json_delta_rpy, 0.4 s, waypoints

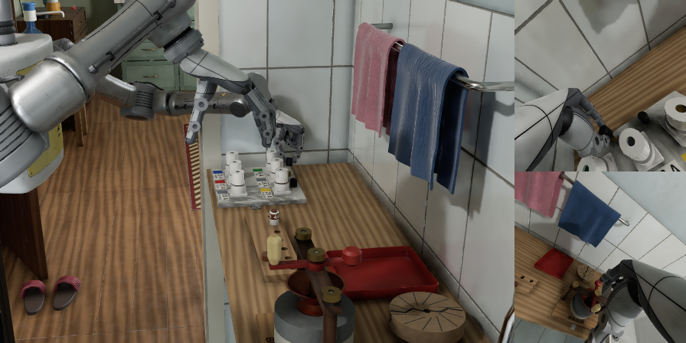R 536 -289 1169, 0 0 -100, 100 0 0, 104, tips 9 -10 133, 25 112 135, 7 113 135, -11 113 131. L 644 516 851, 0 0 -100, -98 -18 0, 5, tips 16 -35 134, 20 -64 136, 7 -49 68, -11 -46 60. Base. Camera 625 -1321 1492, -4 94 -35, 100 4 0

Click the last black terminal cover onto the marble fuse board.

{"right": {"position": {"x": 0.1, "y": 0.2, "z": -0.1}}, "left": {"position": {"x": 0.2, "y": -0.7, "z": -12.4}, "rotation": {"roll": 0.2, "pitch": -0.1, "yaw": 0.0}, "grip": 0.00, "thumb": {"thumb_x": 9.0, "thumb_y": -23.1, "thumb_z": -8.0}, "index": {"index_x": 1.5, "index_y": 22.2, "index_z": -9.2}, "middle": {"middle_x": 0.0, "middle_y": -0.1, "middle_z": 0.0}, "ring": {"ring_x": 0.0, "ring_y": 0.0, "ring_z": -0.1}}, "base": {"forward": 0.1, "left": 0.1, "turn_left": 0.0}}
